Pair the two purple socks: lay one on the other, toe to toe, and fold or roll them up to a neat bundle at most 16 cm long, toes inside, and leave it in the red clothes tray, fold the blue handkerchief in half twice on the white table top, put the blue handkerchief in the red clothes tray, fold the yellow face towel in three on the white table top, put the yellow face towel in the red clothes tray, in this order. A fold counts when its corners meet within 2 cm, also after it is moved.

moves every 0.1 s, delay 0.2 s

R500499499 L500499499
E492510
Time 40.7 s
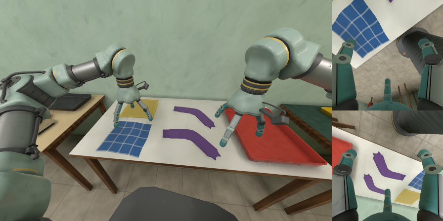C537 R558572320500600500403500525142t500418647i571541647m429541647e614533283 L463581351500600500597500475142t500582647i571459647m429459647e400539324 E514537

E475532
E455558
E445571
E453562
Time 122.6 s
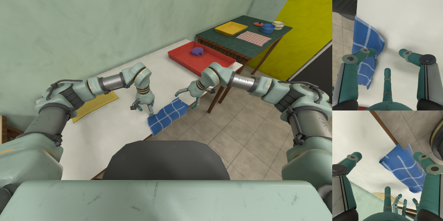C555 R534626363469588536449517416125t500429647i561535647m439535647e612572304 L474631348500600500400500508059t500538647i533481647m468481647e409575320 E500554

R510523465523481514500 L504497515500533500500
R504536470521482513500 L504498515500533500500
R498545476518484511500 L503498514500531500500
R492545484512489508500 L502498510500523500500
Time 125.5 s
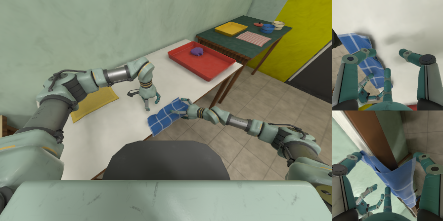C555 R521651361432550554466543416126t500429647i561535647m439535647e613601285 L476631357500600500421500561059t500538647i533481647m468481647e414569323 E500554

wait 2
R500496497t500510500i494496500m507496500
R502494495t500513500i490494500m510494500
R504491493500500499500t500512500m510494500
R506490492499500498500i490495500m510494500
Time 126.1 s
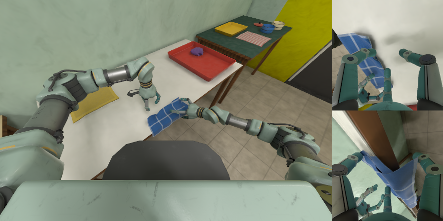C555 R521651361432550554466543417118t500434647i558534647m442534647e613600286 L476631357500600500421500561059t500538647i533481647m468481647e414569323 E500554

R506488491t500503500i490494500m510494500
R506487491498500498500t500503500i490494500m510494500
R506486491498500498500t500506500i490494500m510494500
R507485491t500508500i496498500m504498500
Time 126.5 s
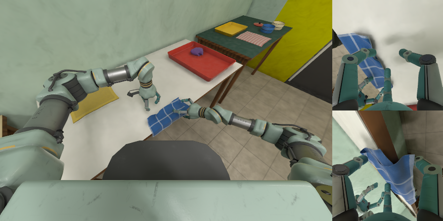C555 R523647358433552553466543416090t500444647i545526647m456526647e616598284 L476631357500600500421500561059t500538647i533481647m468481647e414569323 E500554

R505484492499500498500t500509500i496498500m504497500
R504483493499500497500t500509500i497498500
R503483494498500497500t500502500i494497499m506497499e506486505
R502483495t500502500i498499500m501500500e505485506
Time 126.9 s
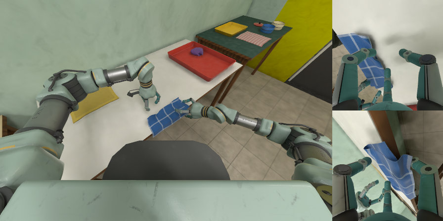C555 R526643356434554552467542415074t500454647i539523647m462522647e619595283 L476631357500600500421500561059t500538647i533481647m468481647e414569323 E500554

R502485496498500498500t500503499i497498499m503498499
R502487497498500498500t500503500i501500500m499501500
R501490498498500497500
R500492498
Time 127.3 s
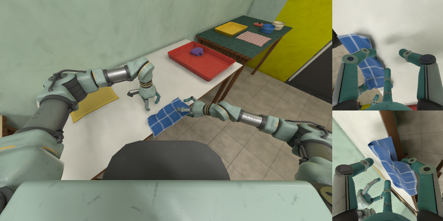C555 R527638355436557551468541414068t500457646i536521646m465520646e620591284 L476631357500600500421500561059t500538647i533481647m468481647e414569323 E500554

R499495499499500498500
R500497499499500498500
hold
hold
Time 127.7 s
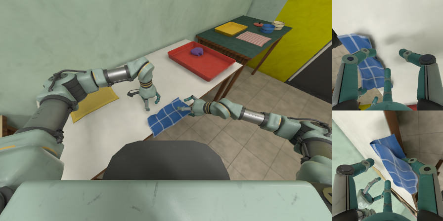C555 R527637355437559550469540414069t500457647i537521646m464521646e621589285 L476631357500600500421500561059t500538647i533481647m468481647e414569323 E500554

hold
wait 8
R499499498t500503500i497499500m503498500
R500500498499500499500t500505500i496498500m504497500
R500501498t500505500i496498500
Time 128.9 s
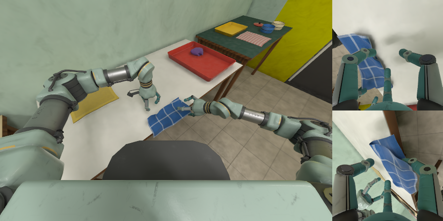C555 R527637355438560550470540414069t500457647i537521646m464521646e621589285 L476631357500600500421500561059t500538647i533481647m468481647e414569323 E500554

R500501498t500505500i496498500m504497500
R500502498499500499500t500505500i496498500m504498500
R501502498t500505500i496498500m504498500
R501503498t500505500i496497500m504498500
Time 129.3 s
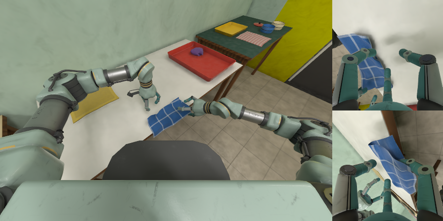C555 R527638354438561549470539413056t500464647i532519646m469518646e621589285 L476631357500600500421500561059t500538647i533481647m468481647e414569323 E500554

R501502498500500499500t500505500i496497500m504498500
R501503497499500499500t500505500i496497500m504498500
R501502497t500505500i496498500m504498500
R501502497499500499500t500505500i496498500m504498500
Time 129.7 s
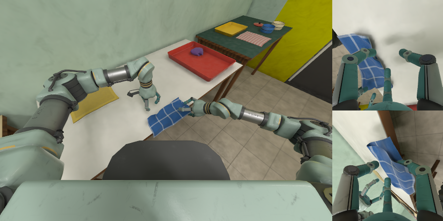C555 R528639354439562549470539413047t500470647i528516646m473516646e621589285 L476631357500600500421500561059t500538647i533481647m468481647e414569323 E500554

R501502498t500505500i496498500m504498500
R501502498499500498500t500505500i496498500m504498500
R502502498t500505500i496498500m504498500
R501502497t500505500i496498500m504498500
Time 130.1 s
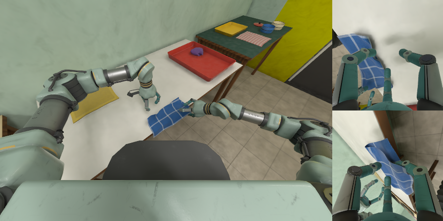C555 R528640354439563548471539413036t500476647i523513646m477514646e621589285 L476631357500600500421500561059t500538647i533481647m468481647e414569323 E500554

R501502497t500505500i496498500m504497500
R502503497500500499500t500505500i496498500m504497500
R502503497t500505500i496497500m504497500
R502503497499500499500t500505500i496497500m504498500
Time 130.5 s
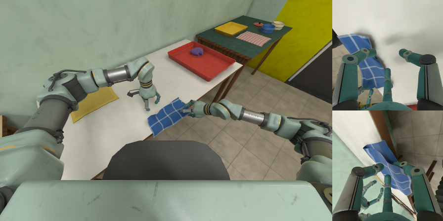C555 R529641353440564548471538412025t500482647i519511647m481511646e621589285 L476631357500600500421500561059t500538647i533481647m468481647e414569323 E500554

R502503497499500499500t500505500i496497500m504498500
Rt500505500i496498500m504498500
R501501498499500499500t500505500i495498500m504498500
Rt500505500i495498500m504497500
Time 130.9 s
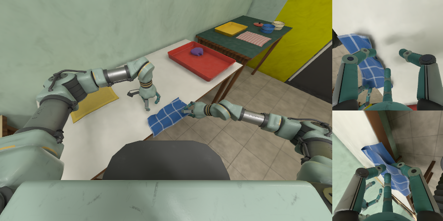C555 R530642352441565547472538412014t500488647i514508647m486508647e621589284 L476631357500600500421500561059t500538647i533481647m468481647e414569323 E500554

R500500498499500499500t500505500i495497500m504497500
Rt500505500i495497500m504497500
R499500499500500499500t500506500i495497500m505498500
R499499499500500499500t500507499i494496499m505498500
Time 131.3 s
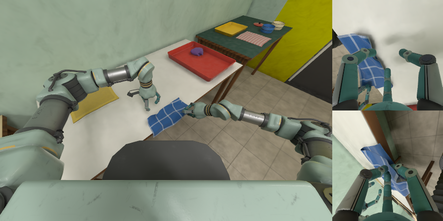C555 R531643352441566546472537411004t500493647i510506647m490505647e621589285 L476631357500600500421500561059t500538647i533481647m468481647e414569323 E500554

Ri497498498m506497499
Rt500504498m506496499
Rm507496499
Rt500506497i494495497m504497497
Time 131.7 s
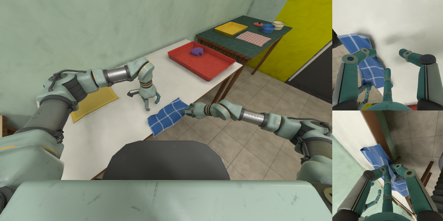C555 R531643352442567546472537411001t500495649i510508649m493504648e621589285 L476631357500600500421500561059t500538647i533481647m468481647e414569323 E500554

Rt500510495i490493495m508495494
Rt500513493i486490492m512493491
Rt500514493i484489491m514492491
hold
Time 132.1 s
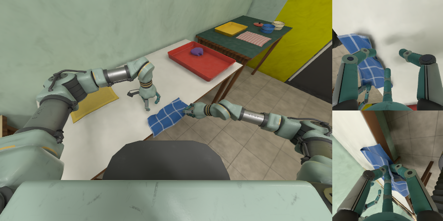C555 R531643352442567546472537411001t500495649i510508648m494504648e621589285 L476631357500600500421500561059t500538647i533481647m468481647e414569323 E500554

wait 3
R498490504500498500500
R497480510500496500500
R495469519500492500500
R493465525500489499500
R491465533500486499500
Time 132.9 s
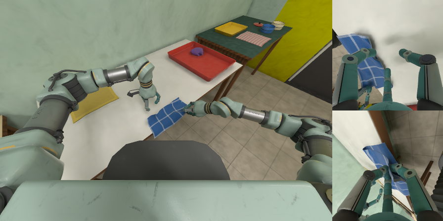C555 R530639355440567544475537410000t500495649i510508649m494504648e621585288 L476631357500600500421500561059t500538647i533481647m468481647e414569323 E500554

R489471536500484499500
R493487532500482500500
R497505522500482501500
R503519509500484501500
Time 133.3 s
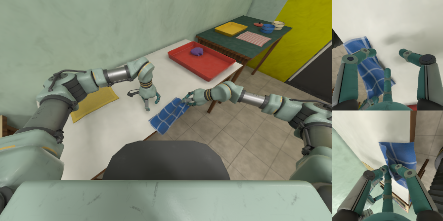C555 R528630364435568535489537408000t500495649i510508649m494504648e618578295 L476631357500600500421500561059t500538647i533481647m468481647e414569323 E500554

R506524500501488501500
R505518497
hold
R500502498
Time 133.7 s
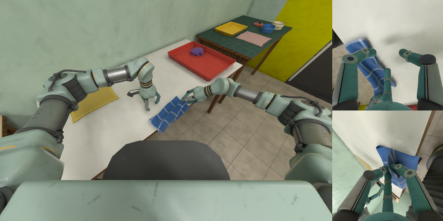C555 R529636368429567523504537407000t500495649i510508649m494504648e613580300 L476631356500600500421500561059t500538647i533481647m468481647e414569323 E500554

hold
hold
hold
hold
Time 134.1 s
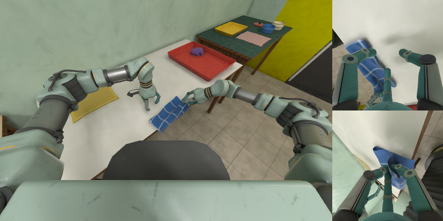C555 R529638368429567523506537407000t500495649i510508649m494504648e612581299 L476631356500600500421500561059t500538647i533481647m468481647e414569323 E500554

hold
hold
hold
hold
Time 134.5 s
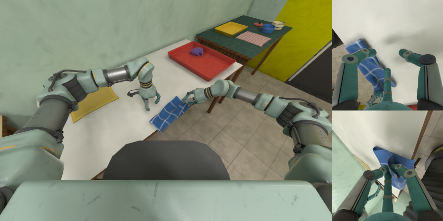C555 R529638368429567523506537407000t500495649i510508649m494504648e612581299 L476631356500600500421500561059t500538647i533481647m468481647e414569323 E500554

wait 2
L503499492500501500500t500492500i493504500m507504500
L508500484t500496500i497501500m502501500
L515502472500502500500t500495499i494503498m507504498
L521504463500503500500t500497500i497501500m503502500
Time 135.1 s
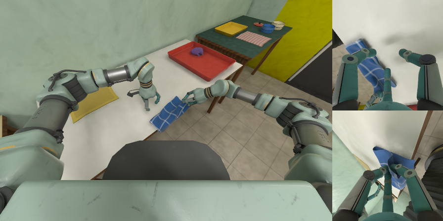C555 R529638368429567523506537407000t500495649i510508649m494504648e612581299 L476631356500600500421500562053t500534647i530483647m471483647e414569323 E500554

L524507457t500495500i496502500m504503500
L525510456500502499500m503502501
L521512462500502499500t500496500i496502500m503502500
L516511471t500499499i498501499m502501499
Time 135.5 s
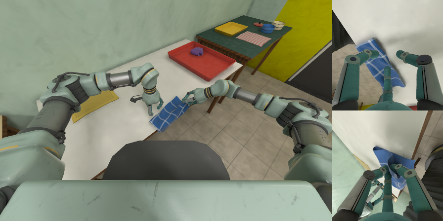C555 R529637368429567523506537407000t500495649i510508649m494504648e612581299 L483633344499600500423500564043t500529646i526485646m475486647e416572323 E500554

L509507483t500495498i494504498m507504497
Lt500499500i499501500m502501500
L501501497500500500500t500496500i496503499m505503499
Lt500495499i493504498m507504498
